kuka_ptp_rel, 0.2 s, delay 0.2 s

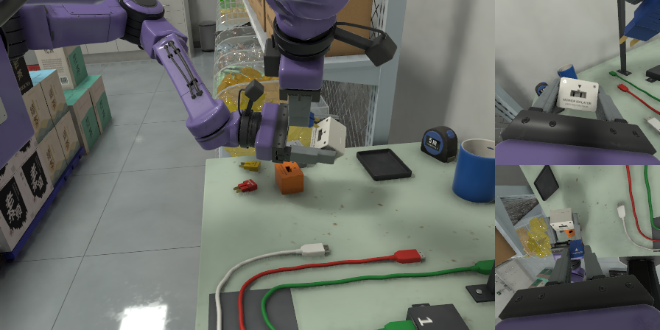R joints 118 16 62 78 123 63 41, 564 51 228, 6 50 -86, -22 -84 -50, 27. L joints 85 48 65 110 -42 63 71, 630 128 137, 96 -24 -10, -26 -83 -48, 64. Torso joints 741. Camera 469 -475 439, 2 87 -49, 100 -6 -6

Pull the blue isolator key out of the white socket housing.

R: PTP_REL {A1 -1.18, A2 0.57, A3 -0.36, A4 0.56, A5 -2.17, A6 -2.24, A7 -4.84}
R: GRIP(0.0)
L: PTP_REL {A1 0.90, A2 -2.00, A3 1.27, A4 -1.40, A5 9.41, A6 2.09, A7 -1.30}
L: GRIP(53.7)
